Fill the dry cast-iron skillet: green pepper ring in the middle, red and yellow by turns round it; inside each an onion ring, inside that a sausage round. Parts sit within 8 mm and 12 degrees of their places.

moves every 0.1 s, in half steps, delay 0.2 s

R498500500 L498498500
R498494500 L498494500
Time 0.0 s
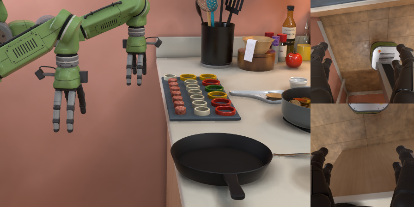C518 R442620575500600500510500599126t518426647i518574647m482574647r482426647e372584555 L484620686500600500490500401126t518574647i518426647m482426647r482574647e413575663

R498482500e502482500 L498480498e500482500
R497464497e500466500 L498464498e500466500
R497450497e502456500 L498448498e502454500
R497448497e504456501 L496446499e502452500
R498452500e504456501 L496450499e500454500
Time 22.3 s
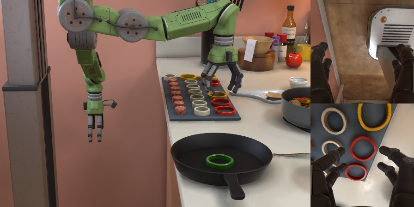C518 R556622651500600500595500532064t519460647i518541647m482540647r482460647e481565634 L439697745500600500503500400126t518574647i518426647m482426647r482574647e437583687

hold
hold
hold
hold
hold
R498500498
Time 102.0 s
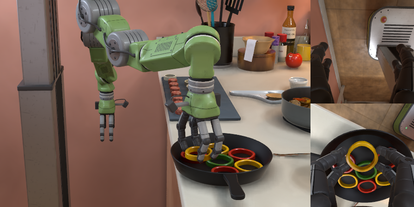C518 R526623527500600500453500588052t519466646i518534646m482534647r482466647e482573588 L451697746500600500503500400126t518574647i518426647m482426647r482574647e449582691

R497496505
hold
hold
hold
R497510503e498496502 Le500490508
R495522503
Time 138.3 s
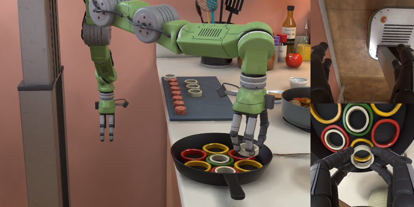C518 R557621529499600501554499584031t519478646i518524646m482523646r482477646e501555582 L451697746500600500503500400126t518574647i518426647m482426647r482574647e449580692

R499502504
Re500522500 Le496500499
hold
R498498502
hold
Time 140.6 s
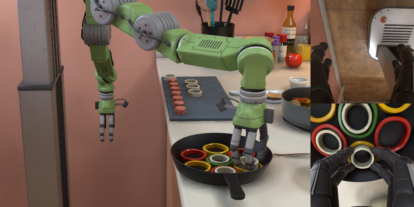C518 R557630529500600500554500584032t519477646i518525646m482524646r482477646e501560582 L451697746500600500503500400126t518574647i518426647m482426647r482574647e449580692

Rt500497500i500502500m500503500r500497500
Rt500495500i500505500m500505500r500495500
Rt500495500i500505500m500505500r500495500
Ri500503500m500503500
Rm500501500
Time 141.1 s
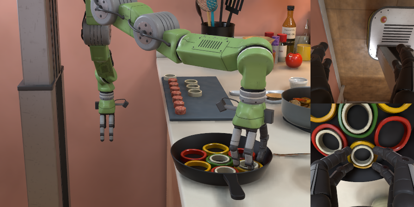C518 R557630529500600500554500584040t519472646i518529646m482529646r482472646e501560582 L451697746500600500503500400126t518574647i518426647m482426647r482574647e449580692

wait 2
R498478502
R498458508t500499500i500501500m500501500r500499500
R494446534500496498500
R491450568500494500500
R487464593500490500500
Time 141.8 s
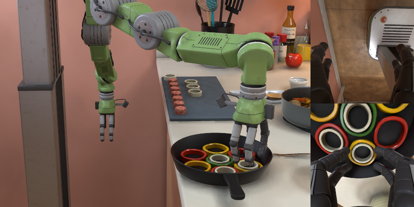C518 R557626529500600500554500584045t519470646i518531646m482531646r482470647e501559582 L451697746500600500503500400126t518574647i518426647m482426647r482574647e449580692

R488482608500488500500
R486496616502486500500
R486498616502488502500
R484500615502488502500
R485500613502486500500
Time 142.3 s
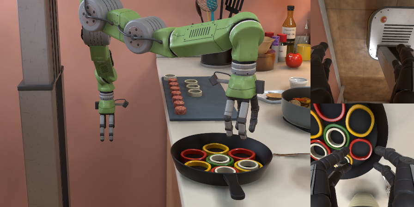C518 R555618552501600499546500589046t519469646i518531646m482531646r482469647e493566597 L451697747500600500503500400126t518574647i518426647m482426647r482574647e449580692

R484500615502486500500e463520555 Le500498500
R484500615502486500500e464516551
R482500615502486500500e463512547
R482500615502486500500e464508543
R482502615502488500500e480502524 Le500510492
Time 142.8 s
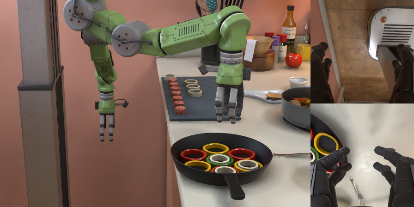C518 R552618578501600499537501593046t519469646i518531646m482531646r482469647e482571613 L451697746500600500503500400126t518574647i518426647m482426647r482574647e449580692

R482502615502488502500
R480502616502486500500
R482498617502486500500
R482500617504486501500
R480502614502486500500
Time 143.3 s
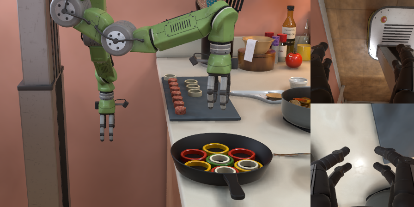C518 R548618606501600499526501597046t519469646i518531646m482531646r482469647e473573623 L451697747500600500503500400126t518574647i518426647m482426647r482574647e449581691

R480502614502486500500
R480500614502486500500
R478500614502488500500
R478502614502488500500
R479502612502486500500
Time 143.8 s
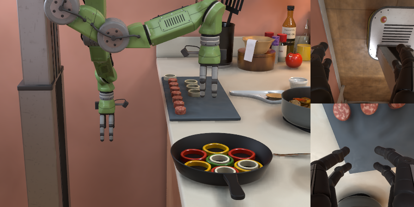C518 R543618638501600499513501599046t519469646i518531646m482531646r482469647e468572629 L451697747500600500503500400126t518574647i518426647m482426647r482574647e449581691

R479502612502486500500
R480506606502486500500
R480510596502488500500
R484520570502490500500
R490526543502492500500
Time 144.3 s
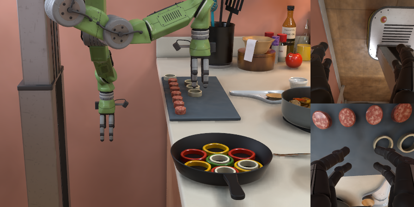C518 R538619667501600499501501600046t519469646i518531646m482531646r482469647e470570634 L451697747500600500503500400126t518574647i518426647m482426647r482574647e449581691

R496522520
R497514505
R498506500
hold
R500500500
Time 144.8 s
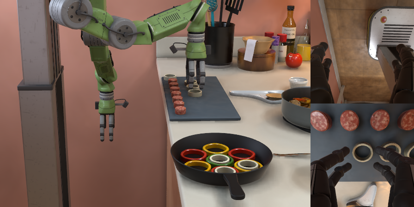C518 R536624678500600499495501600046t519469646i518531646m482531646r482469647e471572637 L451697747500600500503500400126t518574647i518426647m482426647r482574647e449581692

hold
hold
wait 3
R499500496
hold
hold
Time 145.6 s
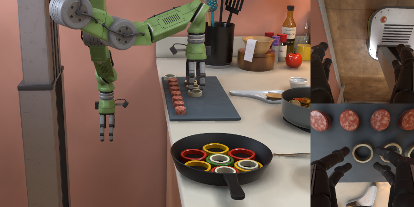C518 R536625678501600500495500600046t519469646i518531646m482531646r482469647e471572637 L451697747500600500503500400126t518574647i518426647m482426647r482574647e449581692

hold
R498510502
R497518503
R497522503
R497518503
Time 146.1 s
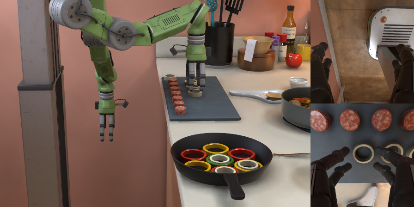C518 R536626677501600500495500600046t519469646i518531646m482531646r482469647e471572637 L451697747500600500503500400126t518574647i518426647m482426647r482574647e449581692

R498516502
R498512500
R498506500
R498502500
hold
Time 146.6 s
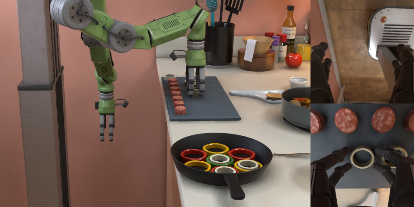C518 R536630678500600500495500600046t519469646i518531646m482531646r482469647e471574637 L451697747500600500503500400126t518574647i518426647m482426647r482574647e449581692

hold
Rt500503500i500498500m500498500r500503500
Rt500505500i500496500m500495500r500505500
hold
Rt500505500i500496500m500495500r500505500
Rt500505500i500496500m500495500r500505500
Rt500505500i500496500r500505500
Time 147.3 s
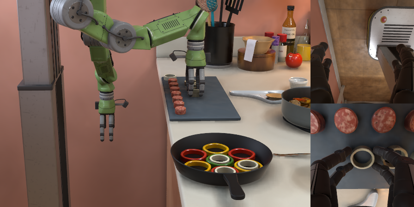C518 R536631678501600500495500600039t519473646i518528646m482527646r482473646e471574637 L451697747500600500503500400126t518574647i518426647m482426647r482574647e449581692

Rt500502500i500496500m500501500r500499500
Ri500498499m500497499r500503499
Rt500505498i500493498m500491497r500508497
Rt500504499i500495499m500492498r500507498
Rm500494499
hold
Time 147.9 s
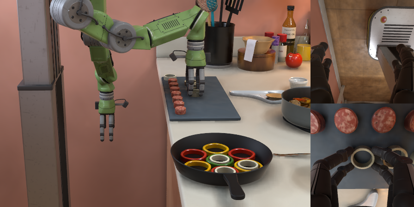C518 R536631678501600500495500600032t519477647i518525646m482526646r482476646e471574637 L451697747500600500503500400126t518574647i518426647m482426647r482574647e449581692

hold
R498478500
R499458494
R507444469502498500500
R512448437500494502500
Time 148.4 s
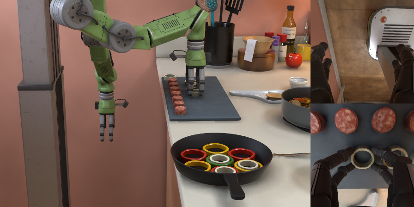C518 R536629678501600500495500600031t519478647i518525646m482525646r482476646e471574637 L451697747500600500503500400126t518574647i518426647m482426647r482574647e449581692

R518464410500492502500
R520484394500490500500t500504499i500494499m500493499r500506499
R522494384500490500500t500505498i500493498m500492498r500507498
R520498384498490500500
R520500384498490500500r500508498
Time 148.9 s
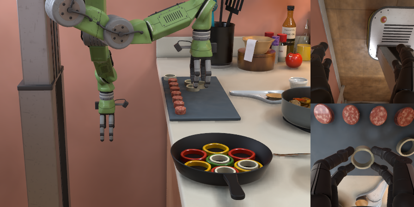C518 R540619661500600501490499599031t519478646i518525646m482525646r482476646e469570633 L451697747500600500503500400126t518574647i518426647m482426647r482574647e449581692

R520502384498488500500
R520500386498488500500
R520500386498488500500
R518500383496490499500
R518500383496490499500
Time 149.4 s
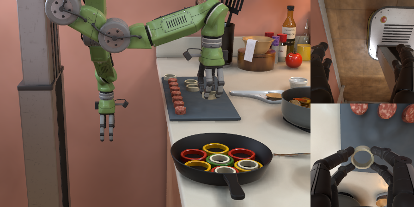C518 R545619631500600502480498598030t519478646i518524646m482524646r482477646e470572627 L451697747500600500503500400126t518574647i518426647m482426647r482574647e449581692

R518500385498490500500
R518500385498488500500
R516498383498488500500
R516498385498490500500
R516498385498490500500
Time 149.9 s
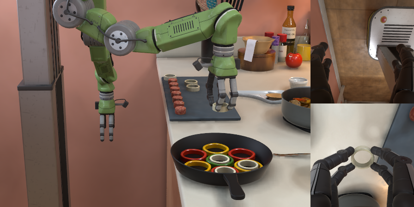C518 R550619601499600501471499596030t519478646i518524646m482524646r482477646e477572620 L451697747500600500503500400126t518574647i518426647m482426647r482574647e449581692

R516498385496488499500
R514498384497488497500
R514498386498490498500
R511500390498490500500
R511500398498490500500
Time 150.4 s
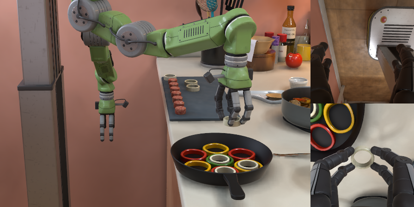C518 R554619571499600501461499592030t519478646i518524646m482524646r482477646e488571607 L451697746500600500503500400126t518574647i518426647m482426647r482574647e449581692

R508506420496492499500
R506508446497494497500
R501510476
R499506494498498500500
R499504504t500502500i500496499m500495499r500504500e504522499 Le496500499
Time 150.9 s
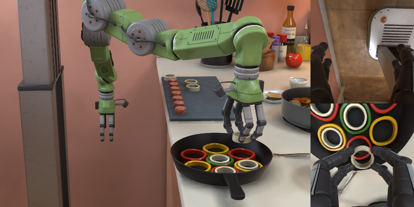C518 R556621548499600501454499589030t519478646i518524646m482524646r482477646e496566594 L451697746500600500503500400126t518574647i518426647m482426647r482574647e449581692

R499502504
R500500502
Rt500503499r500505499
hold
hold
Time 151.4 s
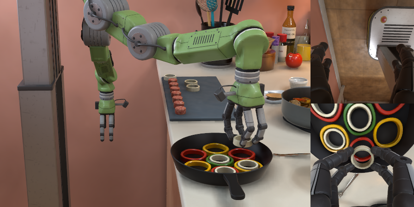C518 R556623547499600500453499588031t519477647i518524646m482524646r482476647e496569593 L451697746500600500503500400126t518574647i518426647m482426647r482574647e449581692

hold
hold
R499498504
hold
R497496503
R497496503
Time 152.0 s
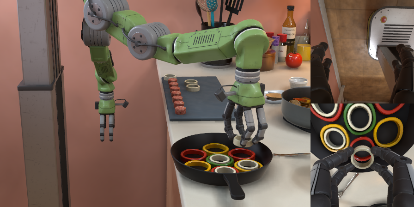C518 R557623547500600500453499588031t519477646i518524646m482524646r482476647e496569593 L451697746500600500503500400126t518574647i518426647m482426647r482574647e449581692

hold
hold
R496510501
R496522501
R496528499
R498524500
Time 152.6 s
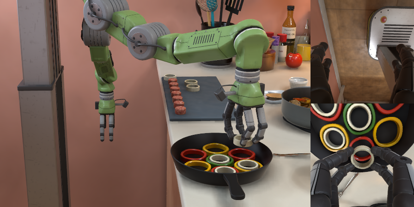C518 R556623547500600500453499589031t519477646i518524646m482524646r482476647e496570593 L451697746500600500503500400126t518574647i518426647m482426647r482574647e449581692

R496518501
R498512502
R497506503498500498500
R500502502i500497499m500496499r500504499
Rt500501500i500499500m500499500r500501500
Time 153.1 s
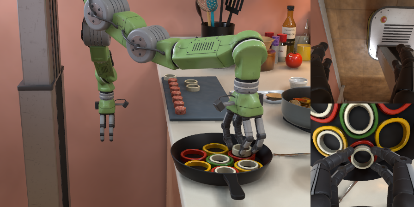C518 R556629547499600501453499589031t519477646i518524646m482524646r482476647e496572594 L451697746500600500503500400126t518574647i518426647m482426647r482574647e449581692

Rt500499500i500501500m500501500r500499500
Rt500498500i500501500m500501500r500498500
Rt500498500i500502500m500502500r500498500
Rt500497500i500503500m500503500r500497500
Rt500495500i500505500m500505500r500495500
Rt500495500m500504500
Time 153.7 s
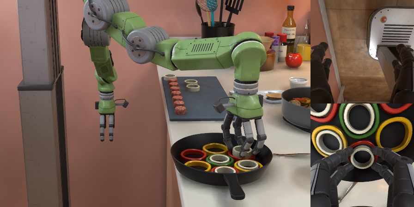C518 R556630546500600500453500588034t519475647i518526646m482526647r482474647e495572594 L451697746500600500503500400126t518574647i518426647m482426647r482574647e449581692

Rm500502500
hold
hold
hold
R497478503
R496458507t500499500i500501500m500501500
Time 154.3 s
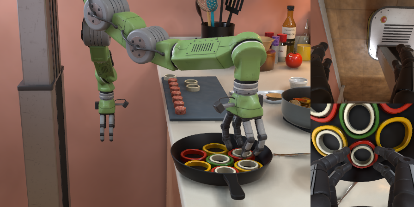C518 R556630546500600500453500588045t519470647i518531646m482530647r482469647e495572594 L451697746500600500503500400126t518574647i518426647m482426647r482574647e449581692

R494446534500506500500
R492450564500514500500
R489464592500522500500
R488482608502528502500
R486494616502532502500
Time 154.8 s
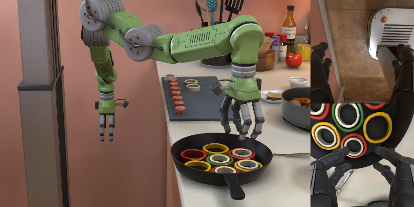C518 R555620555501600499459501591046t519469647i518531646m482531647r482469647e493571598 L451697746500600500503500400126t518574647i518426647m482426647r482574647e449581692

R486498614502532500500
R486500616502532500500
R484500615502532500500e462506549
R484500615502532500500e466504543
R485500613502532500500e466504540
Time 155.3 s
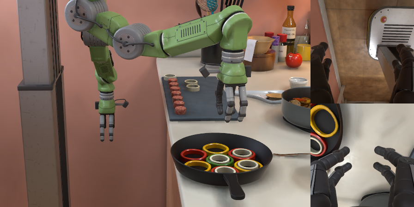C518 R553618584500600499486501599046t519469647i518531646m482531647r482469647e484573612 L451697746500600500503500400126t518574647i518426647m482426647r482574647e449581691

R484500615502534500500
R482502615504534501500
R482500615504532501500
R482500615502532500500
R482500615502532500500
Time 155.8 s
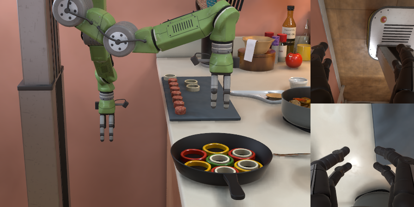C518 R549619612500600499515501599046t519469647i518531646m482531647r482469647e475574623 L451697746500600500503500400126t518574647i518426647m482426647r482574647e449580692

R482500615502532500500
R481500613502532500500
R481500613502532500500
R481500613502532500500
R481500613502532500500
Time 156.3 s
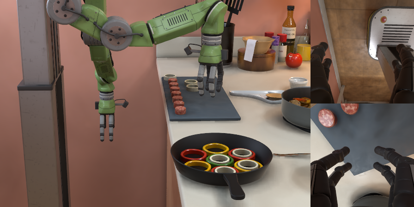C518 R545618641500600499542501591046t519469647i518531646m482531647r482469647e470571629 L451697747500600500503500400126t518574647i518426647m482426647r482574647e449580692

R481500613502532500500e509492525
R479500612502532500500e512494529
R479500612502532500500
R479500612502532500500
R480504606502532498500
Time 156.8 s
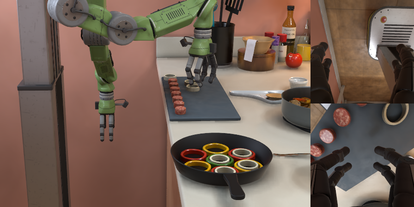C518 R540619670500600499566501575046t519469647i518531646m482531647r482469647e472568635 L451697747500600500503500400126t518574647i518426647m482426647r482574647e449580692

R481510594502530498500
R485520568502526500500
R490526543502518500500
R496522520502510500500
R497512503
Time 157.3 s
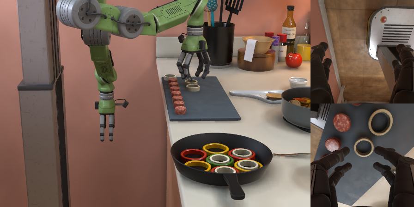C518 R536622693499600499583501556046t519469647i518531646m482531647r482469647e476565645 L451697747500600500503500400126t518574647i518426647m482426647r482574647e449580692

R498506498502500498500
R498504498
hold
hold
hold
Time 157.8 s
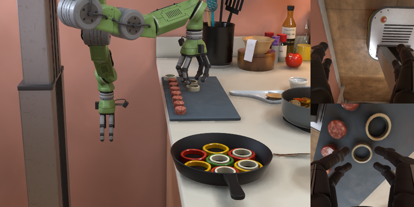C518 R536625695500600500584500554046t519469647i518531646m482531647r482469647e477566646 L451697747500600500503500400126t518574647i518426647m482426647r482574647e449580692

hold
R498500498
hold
R498500498
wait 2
R498508498
R498518498
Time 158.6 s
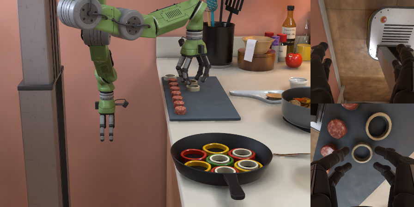C518 R536625695500600500584500554046t519469647i518531646m482531647r482469647e476566645 L451697747500600500503500400126t518574647i518426647m482426647r482574647e449580692

R498522498
R498518500
R498514500
R498510500
R498506500
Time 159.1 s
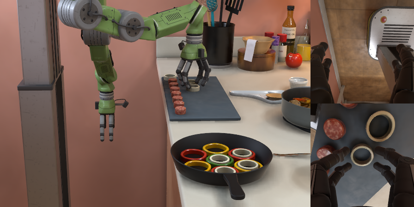C518 R536629694500600500584500554046t519469647i518531646m482531647r482469647e476568645 L451697747500600500503500400126t518574647i518426647m482426647r482574647e449580692

hold
hold
R498500500t500503500i500498500m500497500r500504499
Rt500505500i500496500m500495500r500506499
Rm500495500r500506500
Rt500505500i500496500m500495500r500505500
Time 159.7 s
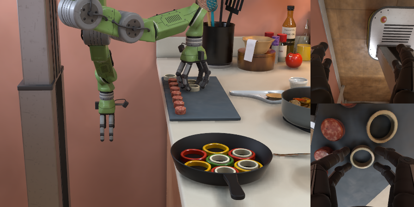C518 R536630694500600500584500554046t519469647i518531646m482531647r482470647e476568645 L451697747500600500503500400126t518574647i518426647m482426647r482574647e449580692

Rt500505500i500496500m500495500r500505500
Rt500505500i500496500m500495500r500502500
Rt500501500i500499500m500498500
Rt500504499i500494499m500493498r500507498
Rt500506498i500491498m500491497r500510497
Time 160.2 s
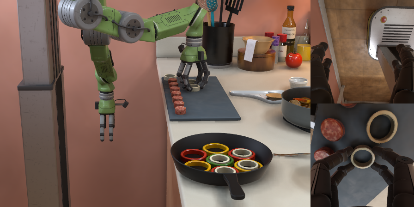C518 R536631694500600500584500554035t519476647i518527647m482525647r482475647e476568645 L451697747500600500503500400126t518574647i518426647m482426647r482574647e449580692

hold
hold
R498478500i500493498r500508498
R499458494
R506446473500502500500
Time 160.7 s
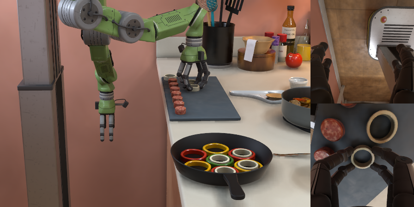C518 R536631694500600500584500554032t519477646i518525646m482524646r482477646e476568645 L451697747500600500503500400126t518574647i518426647m482426647r482574647e449580692

R513448441500504500500
R518462414500508500500
R520480396500510500500e486502462
R519494387498510502500e484508462
R519498387498510502500e485508466
